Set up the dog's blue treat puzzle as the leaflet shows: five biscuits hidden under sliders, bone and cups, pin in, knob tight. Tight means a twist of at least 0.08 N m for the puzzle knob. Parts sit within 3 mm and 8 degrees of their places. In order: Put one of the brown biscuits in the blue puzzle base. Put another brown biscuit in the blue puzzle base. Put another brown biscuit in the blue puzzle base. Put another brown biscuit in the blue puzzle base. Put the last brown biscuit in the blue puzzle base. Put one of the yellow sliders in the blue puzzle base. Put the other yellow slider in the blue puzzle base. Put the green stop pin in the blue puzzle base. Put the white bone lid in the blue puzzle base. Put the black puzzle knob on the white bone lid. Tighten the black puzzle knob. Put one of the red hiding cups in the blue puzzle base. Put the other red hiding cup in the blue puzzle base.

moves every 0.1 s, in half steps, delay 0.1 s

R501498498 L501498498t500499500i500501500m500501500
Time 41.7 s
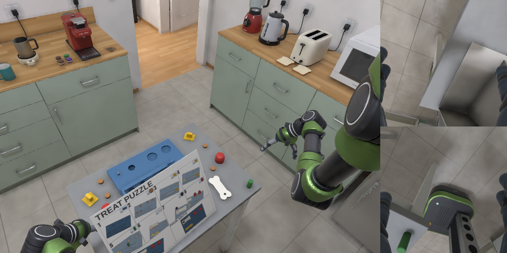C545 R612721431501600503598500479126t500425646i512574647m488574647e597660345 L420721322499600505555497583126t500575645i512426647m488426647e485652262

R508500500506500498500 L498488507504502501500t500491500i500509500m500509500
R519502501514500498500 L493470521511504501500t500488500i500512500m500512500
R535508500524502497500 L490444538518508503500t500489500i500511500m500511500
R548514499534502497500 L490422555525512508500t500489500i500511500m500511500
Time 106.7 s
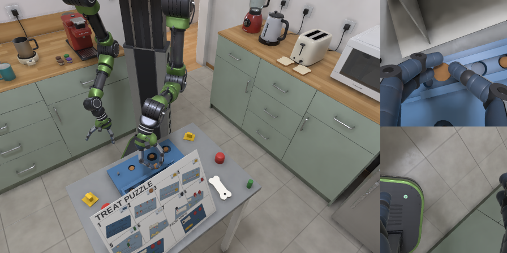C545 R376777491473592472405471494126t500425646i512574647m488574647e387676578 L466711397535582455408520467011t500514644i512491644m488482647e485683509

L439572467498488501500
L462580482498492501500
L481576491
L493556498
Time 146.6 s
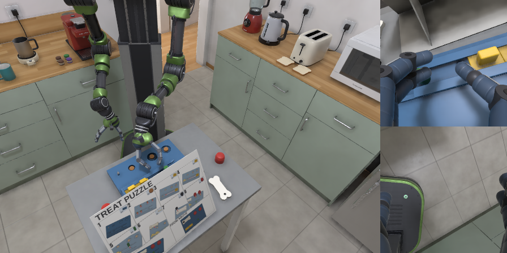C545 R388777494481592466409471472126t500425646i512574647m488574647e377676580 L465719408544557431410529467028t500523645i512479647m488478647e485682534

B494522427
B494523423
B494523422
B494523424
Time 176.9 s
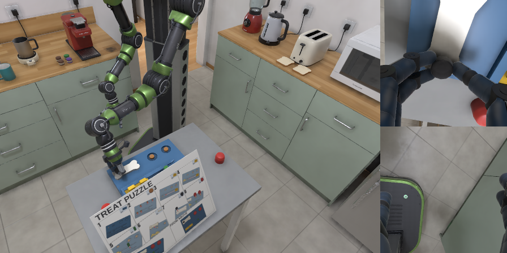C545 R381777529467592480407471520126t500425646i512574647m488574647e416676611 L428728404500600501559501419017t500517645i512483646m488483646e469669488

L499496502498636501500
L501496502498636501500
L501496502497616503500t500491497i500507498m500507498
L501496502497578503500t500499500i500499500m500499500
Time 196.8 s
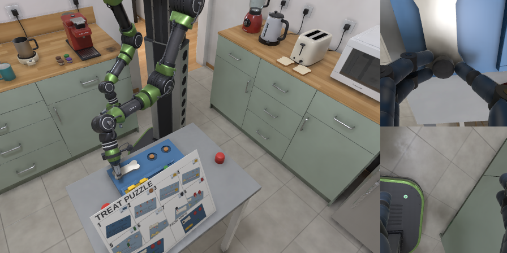C545 R381777529467592480407471520126t500425646i512574647m488574647e416676610 L427728404499600501552501414026t500522645i512479647m488480646e471671490

L502496501499364498500i500498500m500498500
L503496503501364498500
L503496503501370498500t500496500i500505500m500504500
L505496503501402498500i500505500
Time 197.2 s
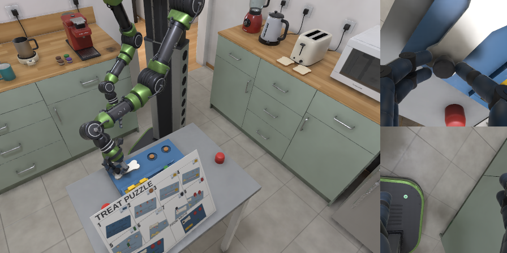C545 R381777529467592480407471520126t500425646i512574647m488574647e416676611 L427728404499600499599501486027t500522645i512478647m488479647e461658476

L505496503502440499500t500496500i500505500m500505500
Lt500499500i500501500m500501500
Lt500494498i500505498m500504498
L501498502500498500500t500489496i500509497m500508497
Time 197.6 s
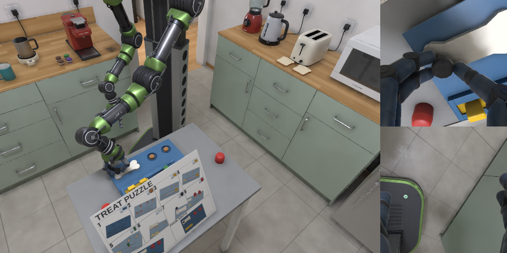C545 R381777529467592480407471520126t500425646i512574647m488574647e416676611 L428728404500600500599500512021t500520645i512482647m488482647e459653472

Lt500488495i500510496m500509496
Lt500488495i500511496m500510496
L501496502m500510497
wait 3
L500496500500544500500
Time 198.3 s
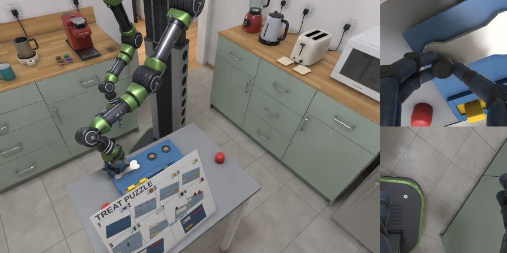C545 R381777529467592480407471520126t500425646i512574647m488574647e416676611 L428728404500600500599500512018t500518644i512483646m488483646e459653472

L500496500500588500500
L500496500500620500500t500487495
L500496500498632501500t500485494i500512496m500511496
L500496500498634501500t500483493i500513495m500512495
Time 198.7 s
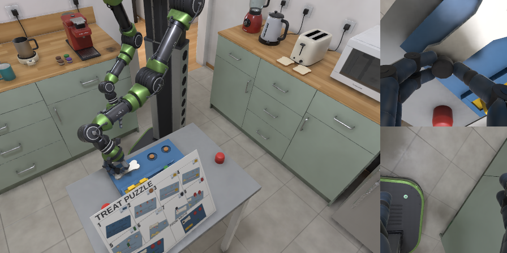C545 R381777529467592480407471520126t500425646i512574647m488574647e416676611 L428728404499600501594501465017t500518645i512484646m488484646e463662481

L500496500498636499500t500482493i500514495m500513495
L501496502498636499500
L501496502496636501500
L499496502496636501500
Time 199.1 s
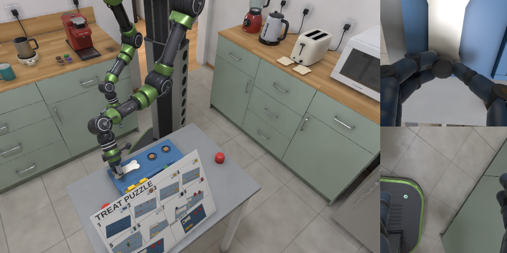C545 R381777529467592480407471520126t500425646i512574647m488574647e416676611 L427728404500600501550501413017t500518644i512484646m488484646e469670489

L499496502496628501500t500487495i500510496m500510497
L500496500496596501500t500495499i500503499m500503499
Lt500501500i500499500m500499500
L501498502501484502500t500502500i500498500m500498500
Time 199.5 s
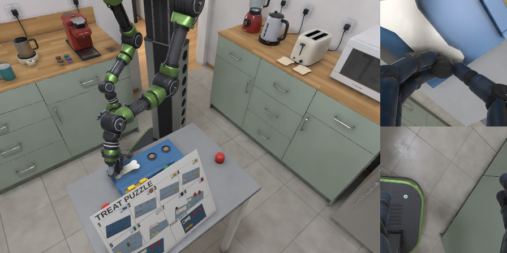C545 R381777529467592480407471520126t500425646i512574647m488574647e416676611 L427728404501600500479500402018t500518645i512483646m488484646e477675494

L501498502501426502500t500503500i500497500m500497500
L501498502501386502500
L502498501500370500500t500502500
L502498501499364498500
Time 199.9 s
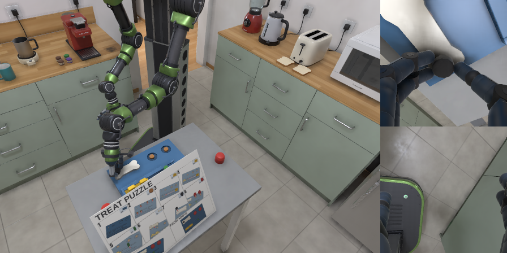C545 R381777529467592480407471521126t500425646i512574647m488574647e416676610 L427728404499600501515501401024t500522645i512480647m488480646e473672492

L502498501499364498500
L502498501499364498500i500498500m500499500
L502498501499364498500m500498500
L502496501501364498500t500501500
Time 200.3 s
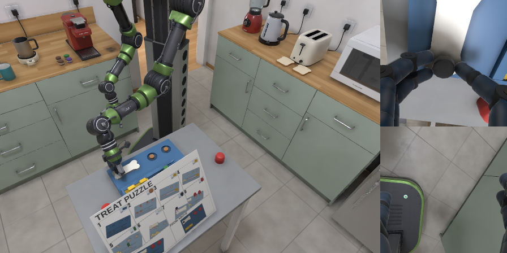C545 R381777529467592480407471520126t500425646i512574647m488574647e416676611 L427728404499600500581501441026t500523645i512479647m488479646e464664483

L503496503501370498500t500497501i500505500m500504500
L505496503501402498500
L505496503501440498500t500496500
Lt500498499i500501499m500500499
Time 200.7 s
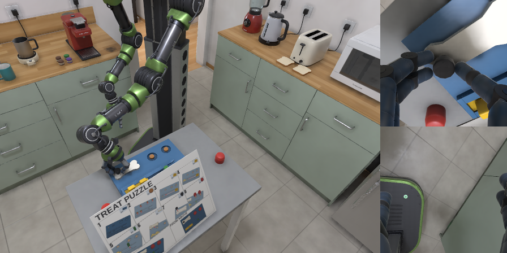C545 R381777529467592480407471520126t500425646i512574647m488574647e416676611 L427728404499600499600501501023t500521646i512481647m488481646e459655474

Lt500492497i500505498m500504498
Lt500488495i500510496m500508497
Lt500488495m500510497
Li500511496
